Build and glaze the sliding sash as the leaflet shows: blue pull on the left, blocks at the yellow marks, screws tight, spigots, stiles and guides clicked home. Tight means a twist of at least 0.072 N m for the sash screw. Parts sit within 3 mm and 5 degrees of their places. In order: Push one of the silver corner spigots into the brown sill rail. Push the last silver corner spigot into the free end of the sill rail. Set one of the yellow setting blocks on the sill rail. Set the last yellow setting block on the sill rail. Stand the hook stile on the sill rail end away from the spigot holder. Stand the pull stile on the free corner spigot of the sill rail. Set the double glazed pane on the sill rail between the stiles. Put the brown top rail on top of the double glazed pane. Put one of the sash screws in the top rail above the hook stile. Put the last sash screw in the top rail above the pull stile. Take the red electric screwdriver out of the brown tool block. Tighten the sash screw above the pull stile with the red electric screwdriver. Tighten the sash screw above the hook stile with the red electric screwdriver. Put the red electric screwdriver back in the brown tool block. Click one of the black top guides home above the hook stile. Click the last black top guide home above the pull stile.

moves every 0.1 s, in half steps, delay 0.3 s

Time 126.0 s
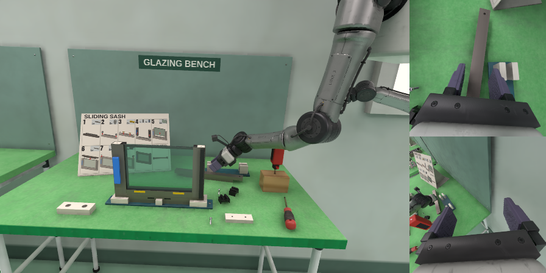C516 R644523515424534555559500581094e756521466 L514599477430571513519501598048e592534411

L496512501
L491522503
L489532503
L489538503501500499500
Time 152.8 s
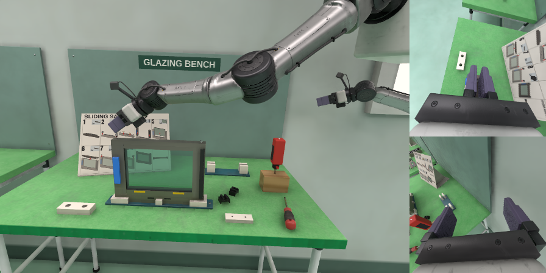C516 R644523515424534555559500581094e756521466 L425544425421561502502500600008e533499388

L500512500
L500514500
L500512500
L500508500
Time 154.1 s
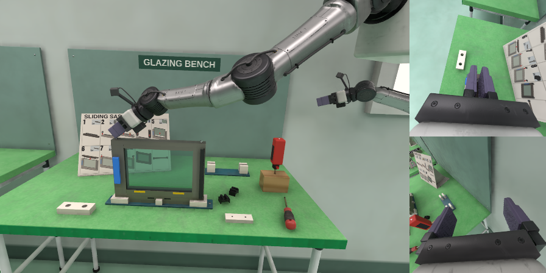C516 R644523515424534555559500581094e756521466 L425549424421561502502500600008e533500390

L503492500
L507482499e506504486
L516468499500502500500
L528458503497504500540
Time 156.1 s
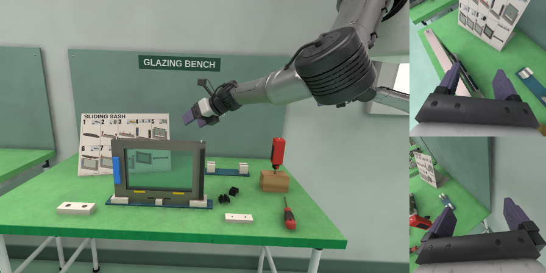C516 R644523515424534555559500581094e756521466 L494539438431557545567525570066e557494346

L617506523500538492500
L617506523502536490500
L618508522502534490500
L617510523503534492500e503496494
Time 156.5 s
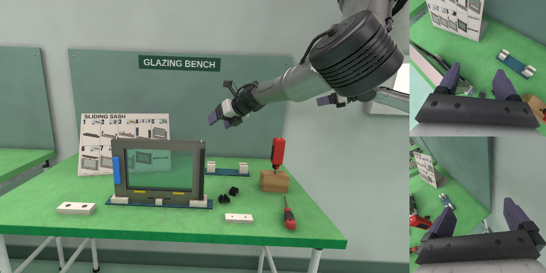C516 R644523515424534555559500581094e756521466 L517540443447560560583524550066e560489340

L618512522506534489500e504502499
L618512522506532486500e501506501
L617512520506532486500e500510506
L616514522507530485500
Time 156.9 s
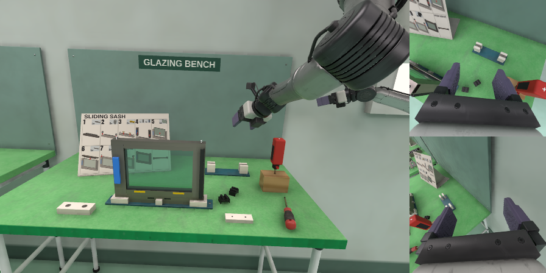C516 R644523515424534555559500581094e756521466 L541541448466561571594518529066e561486338

L611518520507528485500
L602520519507524485500
L578516514506518489500
L551512509506512492500
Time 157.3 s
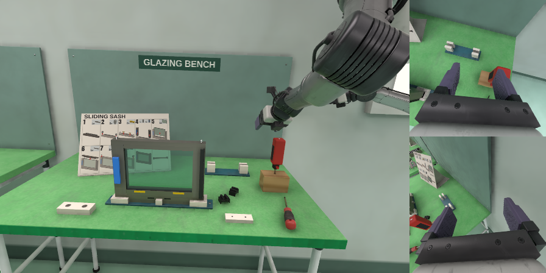C516 R644523515424534555559500581094e756521466 L565544452488560579599507509066e562489338

L524506505
hold
L501500499
hold
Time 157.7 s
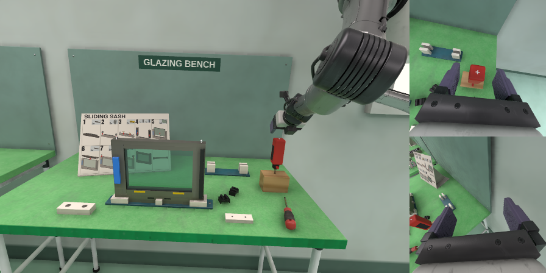C516 R644523515424534555559500581094e756521466 L579547455502557582600500498066e563493341

L500502500
L500506503
L500514506
L501526510
L500536514
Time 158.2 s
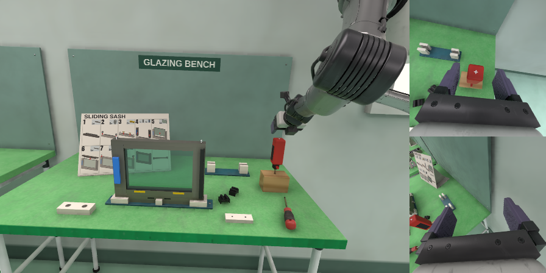C516 R644523515424534555559500581094e756521466 L580547455502557582600500498066e563494341

L501542516499502499500
L500544517
L500546517
L503546517
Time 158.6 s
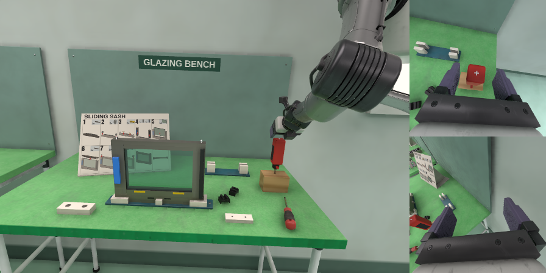C516 R644523515424534555559500581094e756521466 L580553457502557582600500498066e564497343

L503544517e504524524
L501540516e502522523
L500530511e503516517
L501520507
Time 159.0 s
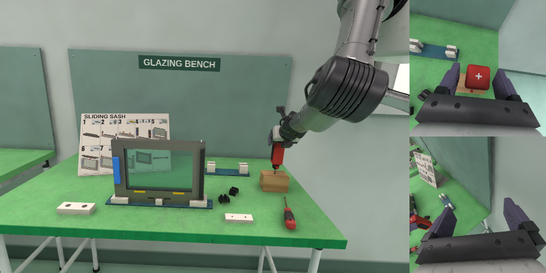C516 R644523515424534555559500581094e756521466 L580563461503557582600499497066e565504350

L500510503499500501500
hold
hold
L500498500500500500460
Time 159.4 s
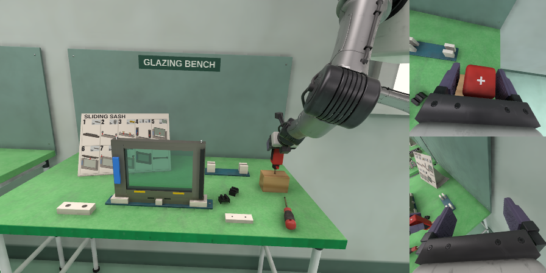C516 R644523515424534555559500581094e756521466 L580568463503557582600499497066e566506352

L500498500500500500460
L500500500500500500460
hold
L500500500500500500460
L500500500500500500460
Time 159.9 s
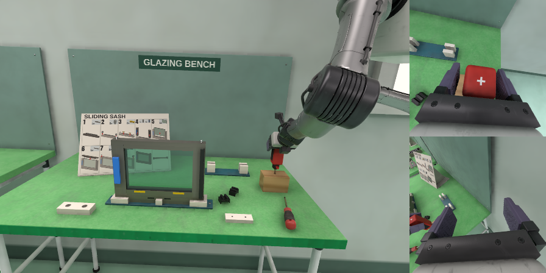C516 R644523515424534555559500581094e756521466 L580568463503557582600500497066e566507352

L500500500500500500460
L500500500500500500490
L501498499500500500490
L501492499500500500490
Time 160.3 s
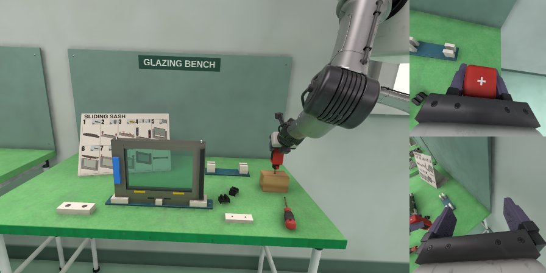C516 R644523515424534555559500581094e756521466 L580568463503557582600500497041e566507352

L500482500
L500464500
L499450499
L499438499
L500434500
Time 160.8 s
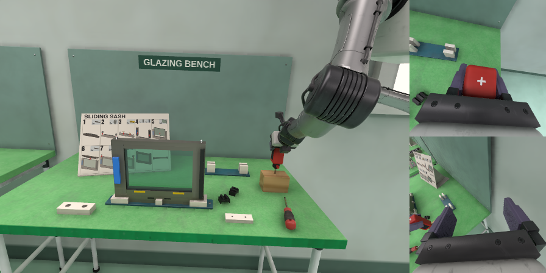C516 R644523515424534555559500581094e756521466 L580567463503557582600500497042e565506352

L499434501
L499442501
L500458500e489486494
L501472501
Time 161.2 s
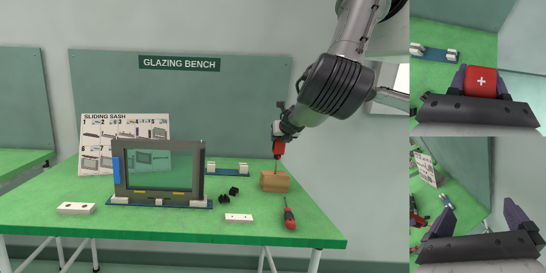C516 R644523515424534555559500581094e756521466 L580555463503558582600500497042e560501350

hold
L499494501
hold
hold
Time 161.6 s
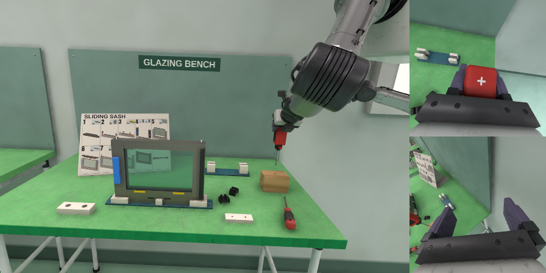C516 R644523515424534555559500581094e756521466 L580546463503558582600500497042e557498349

L484492504499496501500
L467484509496490504500
L438472516491484508500
L416464520487478513500
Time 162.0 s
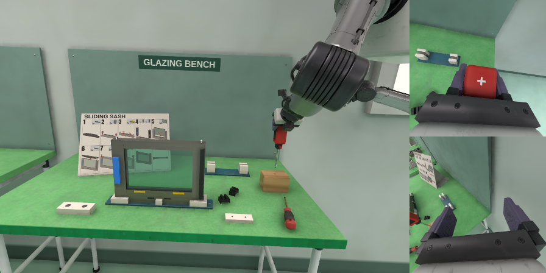C516 R644523515424534555559500581094e756521466 L580546463502558582600500497042e557498349

L396456520488474514500e461484523
L391454517490472513500e463482522
L387456509490472513500e460474519
L384458507491472511500e459468518
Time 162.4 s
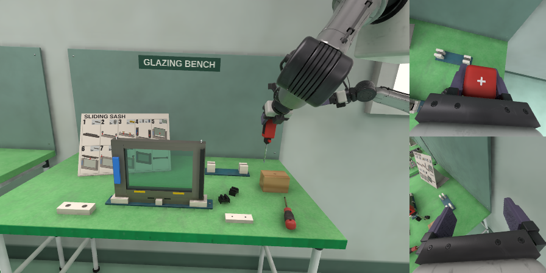C516 R644523515424534555559500581094e756521466 L566540466489563577599507509042e551496352

L383462502493472510500e463466514
L383462499496472510500
L384462495497472508500
L383464491497472508500e470462507
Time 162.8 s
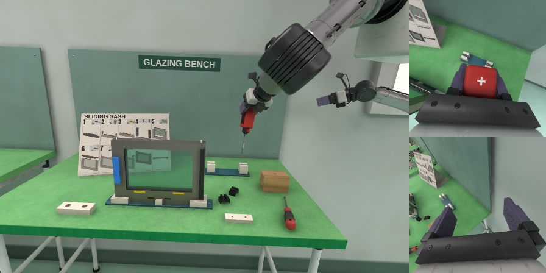C516 R644523515424534555559500581094e756521466 L543531468469566569595515528042e543490356

L383466488498474507500e476466507
L384466487498474507500e479470507
L386466483500472506500e482474507
L386466480500470506500e483478508
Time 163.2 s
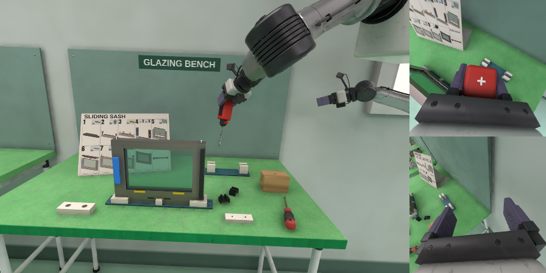C516 R644523515424534555559500581094e756521466 L519524467453565559587521545042e536483358

L386468474501470504500e486480508
L387468473501470504500e487484510
L389468468504470504500e490488510
L389470466506470503500e490490510
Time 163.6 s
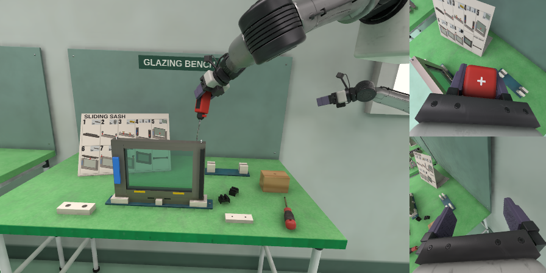C516 R644523515424534555559500581094e756521466 L495517463440564549575524561042e532477359

L389472460506468503500e490494513
L389472457506468503500e490498515
L393472453508466503500e490498515
L395472449510466502500e490498515
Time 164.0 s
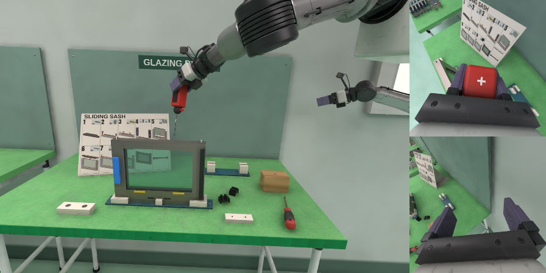C516 R644523515424534555559500581094e756521466 L472511456430561537560523577042e530474361

L398476443511464500500
L401478440514464500500
L406482435516464499500
L413488434516464499500e493510524
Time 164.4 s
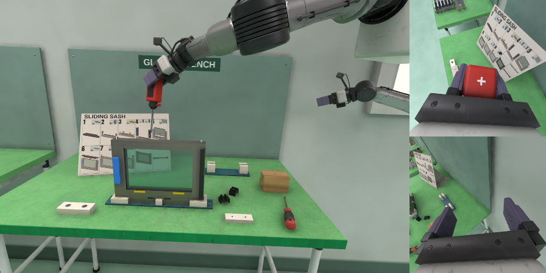C516 R644523515424534555559500581094e756521466 L450506446422559522540519590042e527474364

L423492435517466497500
L436500442514470497500
L455504457510478499500
L476508476506488500500
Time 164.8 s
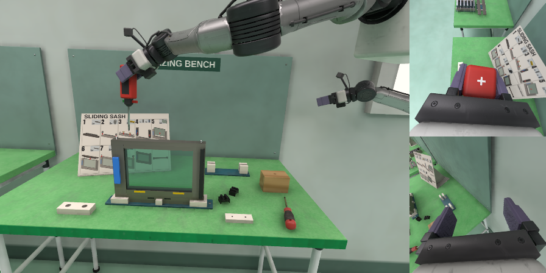C516 R644523515424534555559500581094e756521466 L431503432419558508516508599042e525474368

L492508491503496500500
hold
L499500501
L500500500500500500500
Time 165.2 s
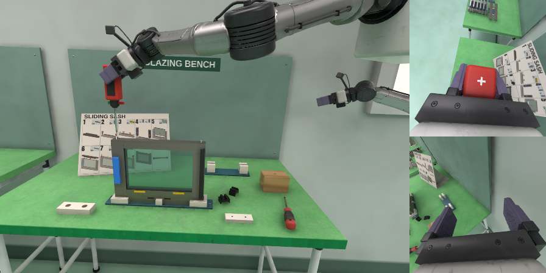C516 R644523515424534555559500581094e756521466 L423504424419558502502500600042e524476372

L500500500
hold
hold
hold
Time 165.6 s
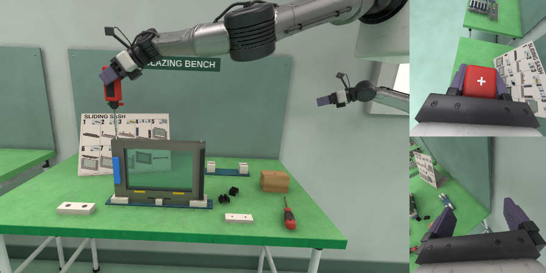C516 R644523515424534555559500581094e756521466 L423505424419558502502500600042e524476372

hold
L501500501
L501502501
L500508500
L500514500
L500520500
L500518500
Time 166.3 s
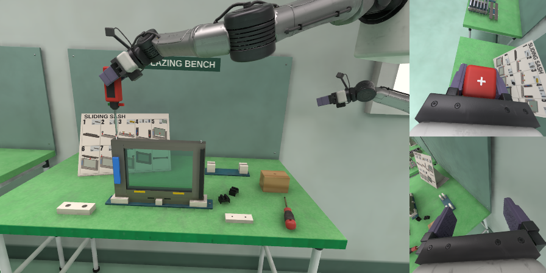C516 R644523515424534555559500581094e756521466 L423505424419558502502500600042e524476372

L500514500
hold
hold
hold
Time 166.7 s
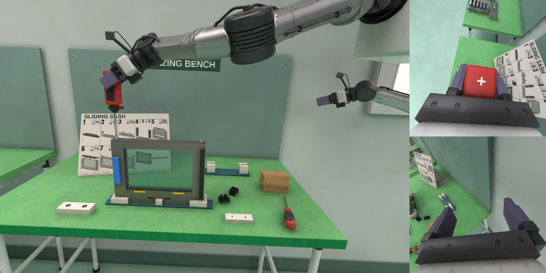C516 R644523515424534555559500581094e756521466 L423508424419558502502500600042e525477373

hold
hold
hold
L501514499
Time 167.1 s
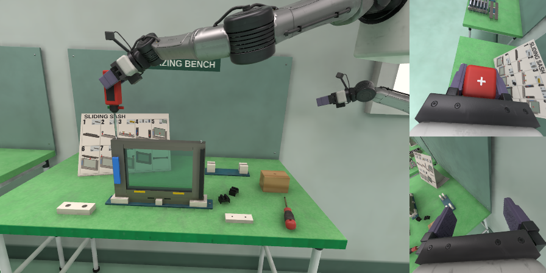C516 R644523515424534555559500581094e756521466 L423508424419558502502500600042e525477373

hold
hold
L503514500
hold
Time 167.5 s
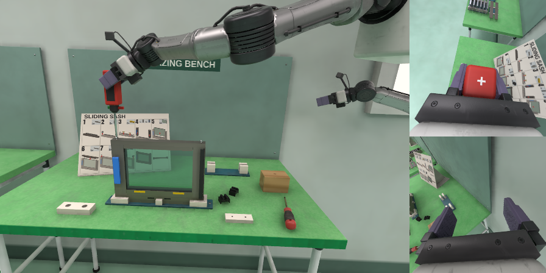C516 R644523515424534555559500581094e756521466 L423508424419558502502500600042e525477373

hold
hold
hold
hold
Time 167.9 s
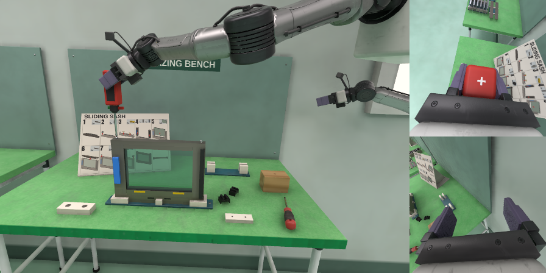C516 R644523515424534555559500581094e756521466 L423508425419558502502500600042e525478373

hold
hold
hold
hold
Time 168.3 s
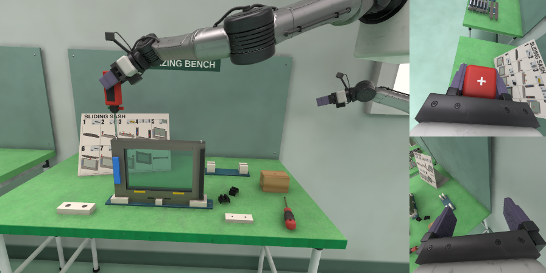C516 R644523515424534555559500581094e756521466 L423508425419558502502500600042e525478373

hold
L501514499
hold
hold
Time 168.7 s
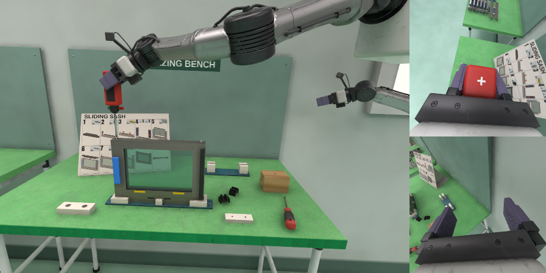C516 R644523515424534555559500581094e756521466 L423508425419558502502500600042e525478373

hold
hold
hold
hold
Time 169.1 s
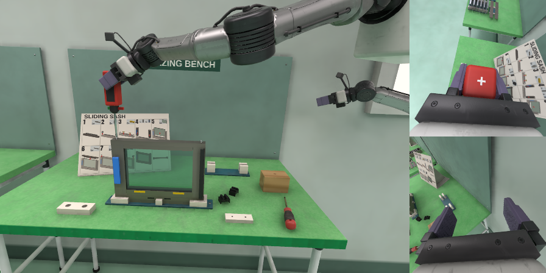C516 R644523515424534555559500581094e756521466 L423508424419558502502500600042e525478373

L503512500
hold
hold
hold
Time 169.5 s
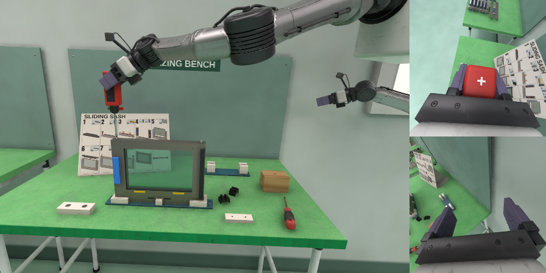C516 R644523515424534555559500581094e756521466 L423508424419558502502500600042e525478373

hold
hold
L501512499
hold
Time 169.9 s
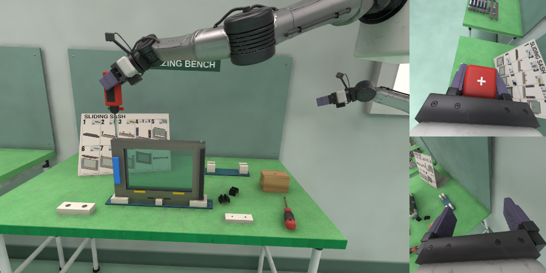C516 R644523515424534555559500581094e756521466 L423508425419558502502500600042e525478373

hold
L503510500
hold
hold
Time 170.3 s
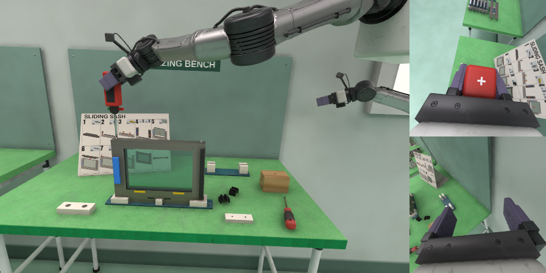C516 R644523515424534555559500581094e756521466 L423509424419558502502500600042e525478373

L503512500
hold
hold
hold
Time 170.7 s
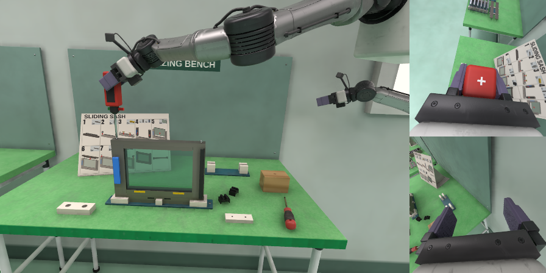C516 R644523515424534555559500581094e756521466 L423509424419558501502500600042e525478373

hold
hold
hold
hold
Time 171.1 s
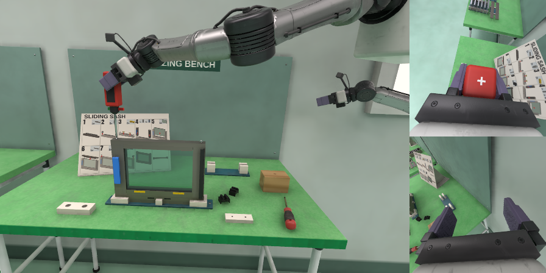C516 R644523515424534555559500581094e756521466 L423509424418558501501500600042e525478374

hold
hold
hold
hold
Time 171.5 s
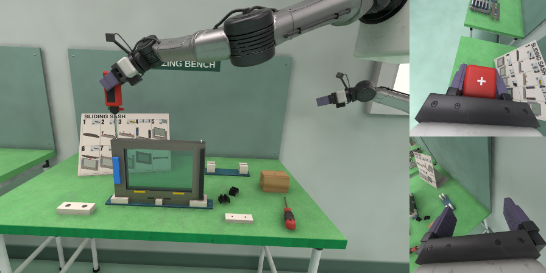C516 R644523515424534555559500581094e756521466 L423509424418558500500500600042e525478374

hold
hold
L503514500
hold
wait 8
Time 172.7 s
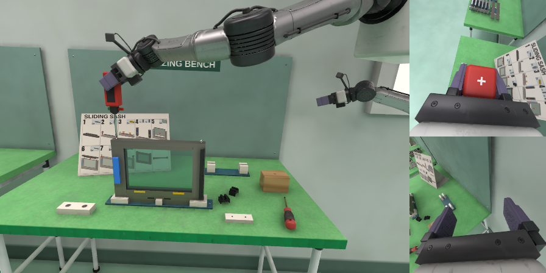C516 R644523515424534555559500581094e756521466 L423509424419558500500500600042e525478374

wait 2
L501506501500502500500
L500498500500500500500
L500496500
L500496500500500500500
L500496500500496500500
L500494500500492500500
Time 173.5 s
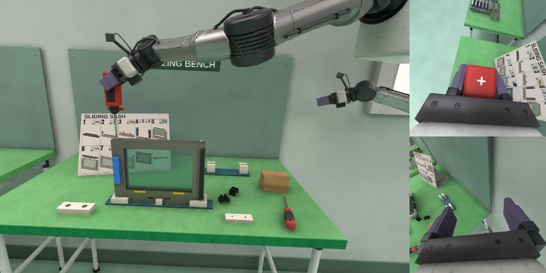C516 R644523515424534555559500581094e756521466 L423509424418558500500500600042e525478374

L499494499500490500500
L499494499500490500500
L499492499
L500492500
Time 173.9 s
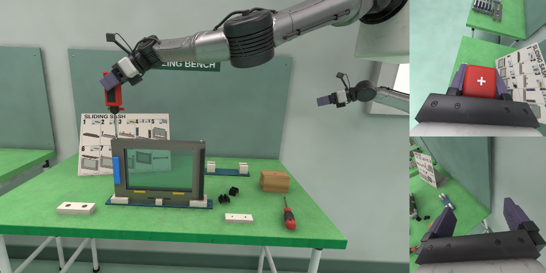C516 R644523515424534555559500581094e756521466 L423509424418558497496500600042e525479375

Le501504501
L500496500
hold
hold
